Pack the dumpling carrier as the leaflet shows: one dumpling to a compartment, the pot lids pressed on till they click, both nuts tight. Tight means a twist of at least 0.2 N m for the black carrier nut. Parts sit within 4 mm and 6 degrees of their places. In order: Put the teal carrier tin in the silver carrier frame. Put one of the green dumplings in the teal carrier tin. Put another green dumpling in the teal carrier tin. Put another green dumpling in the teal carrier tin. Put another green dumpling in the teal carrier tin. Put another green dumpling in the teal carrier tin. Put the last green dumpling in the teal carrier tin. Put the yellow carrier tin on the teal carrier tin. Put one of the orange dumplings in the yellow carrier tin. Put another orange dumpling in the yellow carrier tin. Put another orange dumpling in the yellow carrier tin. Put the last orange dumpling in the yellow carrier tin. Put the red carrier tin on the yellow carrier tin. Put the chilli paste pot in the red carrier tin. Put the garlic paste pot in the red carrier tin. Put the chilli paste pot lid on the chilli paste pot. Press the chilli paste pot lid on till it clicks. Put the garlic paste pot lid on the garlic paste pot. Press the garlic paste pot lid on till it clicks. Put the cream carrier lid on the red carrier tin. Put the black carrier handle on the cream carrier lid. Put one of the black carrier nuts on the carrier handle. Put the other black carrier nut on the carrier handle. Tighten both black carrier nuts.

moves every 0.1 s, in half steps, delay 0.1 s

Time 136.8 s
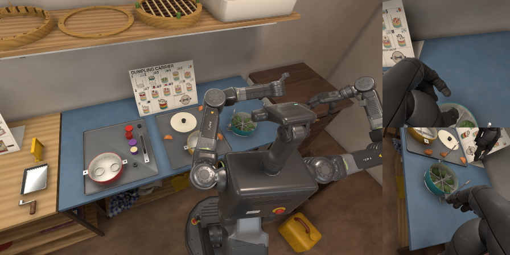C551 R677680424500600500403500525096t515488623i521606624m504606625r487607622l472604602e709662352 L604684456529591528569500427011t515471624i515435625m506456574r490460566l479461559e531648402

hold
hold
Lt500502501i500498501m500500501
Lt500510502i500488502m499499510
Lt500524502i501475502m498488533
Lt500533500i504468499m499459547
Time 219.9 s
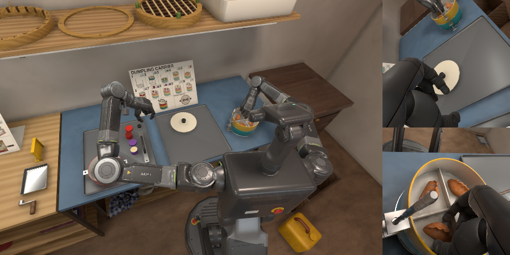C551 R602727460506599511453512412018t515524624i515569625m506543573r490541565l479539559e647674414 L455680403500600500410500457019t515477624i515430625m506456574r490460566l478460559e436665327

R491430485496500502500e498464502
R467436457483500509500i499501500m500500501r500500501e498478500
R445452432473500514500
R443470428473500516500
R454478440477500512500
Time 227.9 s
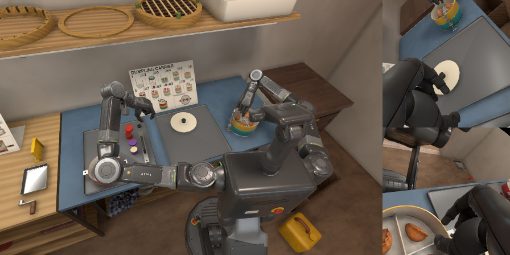C551 R590707445495599491453490412008t515531624i515563626m507543574r490540566l479539559e647670414 L455680403500600500410500457019t515477624i515430625m506456574r490460566l478460559e436665327

R502394498e486444499
R502402498e484444499
R502422498e484448499
R502458498e490470497
hold
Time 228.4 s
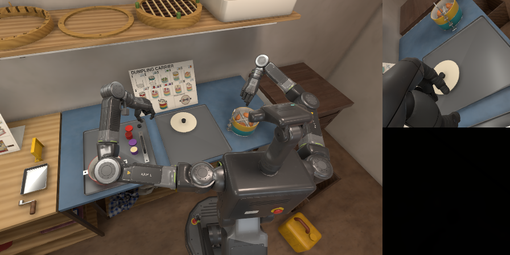C551 R589685445495599491453490412008t515531624i515563626m507543574r490540566l479539559e645658414 L455680403500600500410500457019t515477624i515430625m506456574r490460566l478460559e436665327

R504496498
hold
hold
Rt500498501i500502501m500500501
Rt500490502i500513502m499501510
Rt500475502i502526502m498514535
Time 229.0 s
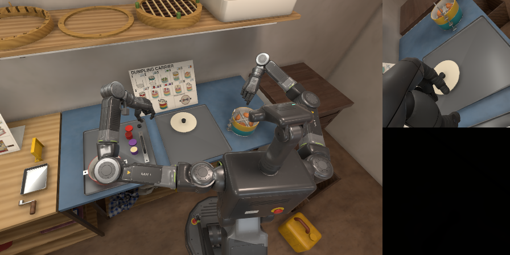C551 R590684445495599491453490412010t515529625i515565626m507543575r490540566l479539559e644656414 L455680403500600500410500457019t515477624i515430625m506456574r490460566l478460559e436665327

Rt500465499i505532499m498542547
Rt500468497i505527497m499554538
Ri506517496m502546515
Rm502526501
Ri503503499
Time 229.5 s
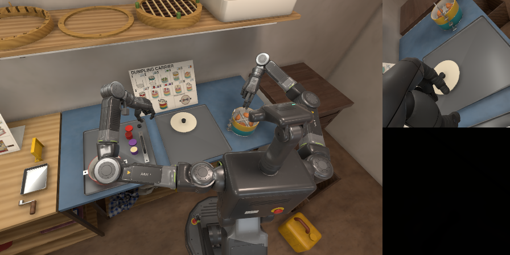C551 R590684445495599491453490412096t515489623i522604625m505599626r490540566l479539559e644656414 L455680403500600500410500457019t515477624i515430625m506456574r490460566l478460559e436665327

hold
hold
B500501501
B499506503
B498515506
B497525510
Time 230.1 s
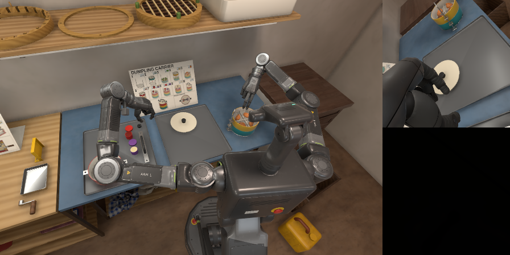C551 R589684445495599491454490412096t515488623i524606624m506606625r490540566l479539559e643656414 L454679402500600500410500457019t515477624i515430625m506456574r490460566l478460559e435665327

L492502495500500500500 B496533515
B494541519
B493548521
B492553523
B491558526
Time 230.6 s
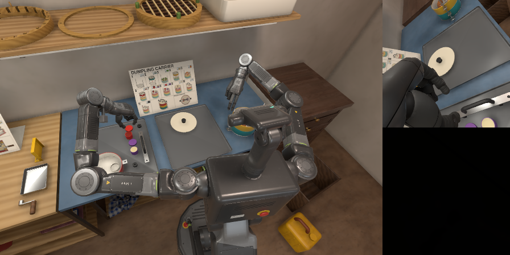C551 R565684441496599491459490410096t515488623i524606624m506606625r490540566l479539559e621656413 L432680391500600500412500452019t515477624i515430625m506456574r490460566l478460559e418665315

R500498498 B490561528
B490562528
B490562528
B491562528
B491560527
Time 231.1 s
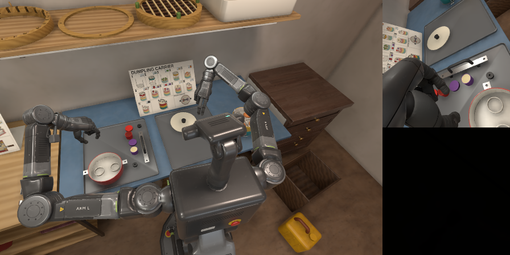C551 R522684431497599490468490406096t515488623i524606624m506606625r490540566l479539559e581656409 L395680368500600500417500444019t515477624i515430625m506456574r490460566l478460559e389665291

B492556525
B492552523
B493546521
B494538517
R506498500500500502500 B496531514
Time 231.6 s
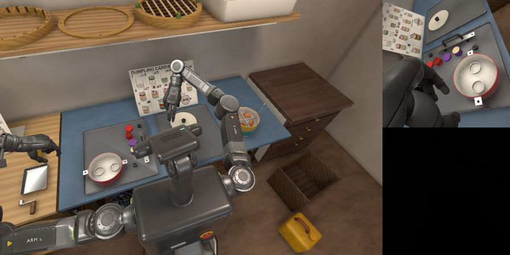C551 R485684418498599490476490403096t515488623i524606624m506606625r490540566l479539559e546656401 L364680345500600500422500437019t515477624i515430625m506456574r490460566l478460559e365665268

B497522510
B498513506
hold
hold
R504498498
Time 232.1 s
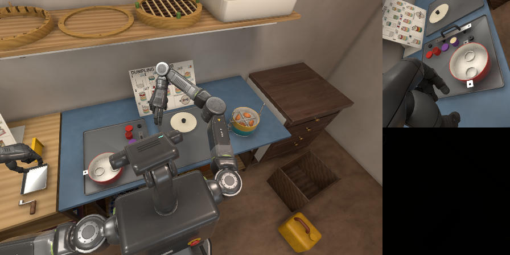C551 R472684413498599490479490403096t515488623i524606624m506606625r490540566l479539559e534656398 L354680336500600500425500434019t515477624i515430625m506456574r490460566l478460559e357665259

hold
hold
hold
hold
hold
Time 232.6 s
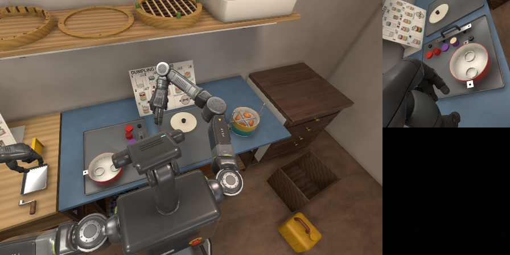C551 R473684413498599490479490403096t515488623i524606624m506606625r490540566l479539559e534656398 L354680336500600500425500434019t515477624i515430625m506456574r490460566l478460559e357665259

hold
hold
hold
hold
hold
hold
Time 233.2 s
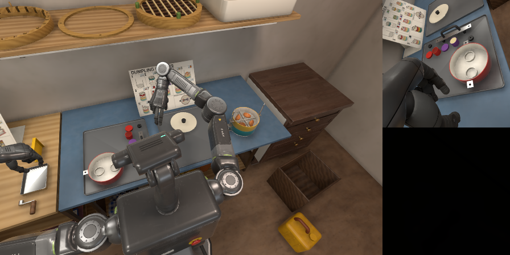C551 R473684413498599490479490403096t515488623i524606624m506606625r490540566l479539559e534656398 L354680336500600500424500434019t515477624i515430625m506456574r490460566l478460559e357665259

hold
R477512482502512500500t500508501i500493501m500496500
R449526462502524500500t500513501i500487501m500491500
R416544442504536498500t500516501i500485501m500487500
R399552430504544498500t500514500i500487500m500487500e494520502
R387558422504550498500t500512500i500488500m500487500e486518501
R388558420504552498500t500507500i500495500m500489500e480514499
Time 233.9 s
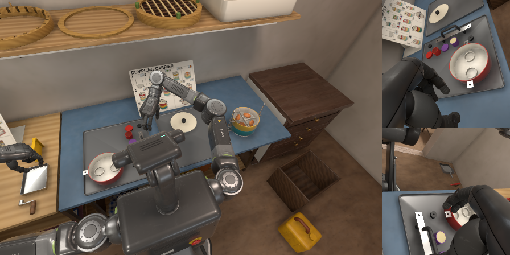C551 R458692404497600493459493409071t515505624i524589625m506593625r490540566l479539559e534660399 L354680336500600500424500434019t515477624i515430625m506456574r490460566l478460559e357665259

R387558422504552498500t500504500i500496500m500495500e464514497
R385558421504552500500i500499500m500500501e452508494
R385560421504552500500t500503500i500498500m500501500r500500499l500500499e443500490
R385558421504552498500t500501500m500498500r500500501l500499500e429494483
R385556421502550498500t500502500i500498500r499500500l500500499e414488476
